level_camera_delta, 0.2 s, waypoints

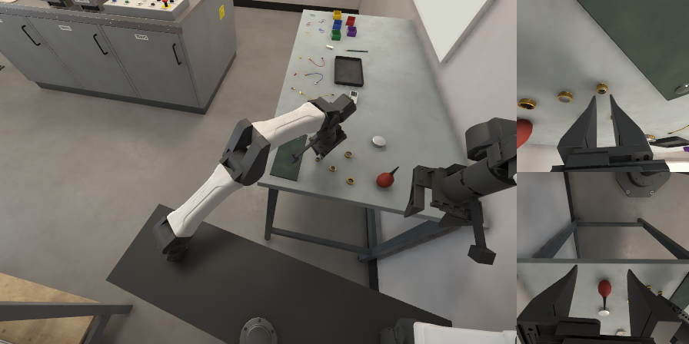R 396 478 172, 4 99 14, -95 0 32, 75. L 228 617 467, 37 89 25, -57 1 82, 21. Camera 1493, 0 84 54, 100 0 0

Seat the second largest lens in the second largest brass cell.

R500500500501500500500 L500501500500501500499
